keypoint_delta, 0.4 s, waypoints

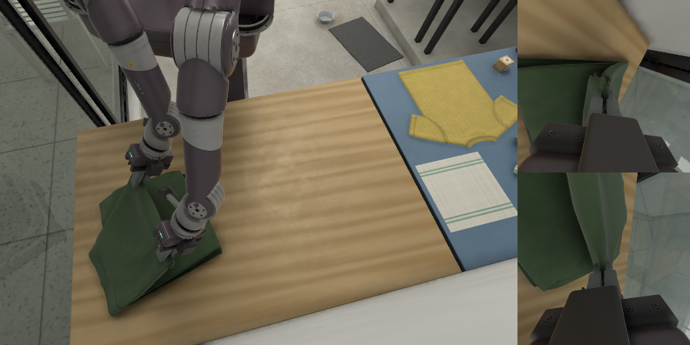R -320 713 332, -52 80 -30, -70 -60 -39, 9. L -223 712 146, -52 80 -30, -70 -60 -39, 10. Base. Camera 841, -1 89 45, 100 1 0

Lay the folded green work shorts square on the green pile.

R539540521490493495497497499 L539541522498496496491492492 B500500500
